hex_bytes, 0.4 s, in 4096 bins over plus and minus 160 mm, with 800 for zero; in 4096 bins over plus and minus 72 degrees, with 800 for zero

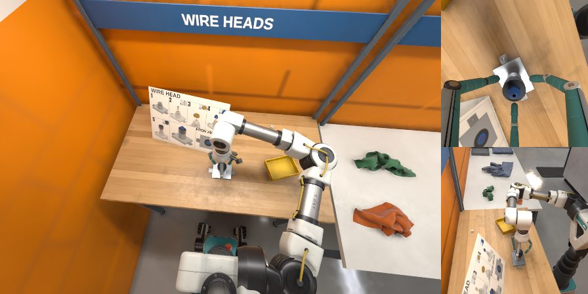R 5 834 325, 0 100 -1, -88 -1 -47, 70, tips 0 -41 199, 36 21 200, -36 21 200. Base. Head 5 62. Camera 904, 0 89 47, 100 0 0

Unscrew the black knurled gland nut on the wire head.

8057F87ED800800800B2980085E8017AD7CC8018567CA801800800800800800
